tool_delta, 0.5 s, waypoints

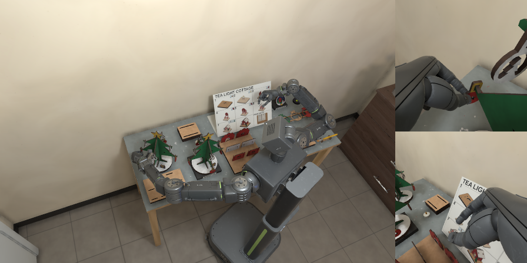R 446 1295 1170, -43 77 -48, -74 0 67, 8, tips 12 25 105, 13 54 106, 5 37 62, -8 34 55, -18 33 50. L -264 1542 964, 17 66 73, 98 -1 -22, 0, tips 13 -35 105, 14 -47 105, 6 -37 56, -8 -35 50, -18 -34 45. Base. Camera 2436, 4 80 59, 100 -5 0

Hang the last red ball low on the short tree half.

R500500500500500500500t500500500i500501500m500500499r500500500l500500500 L498504502499500500500t500501500m500500500r500501501l500500500 B500500500
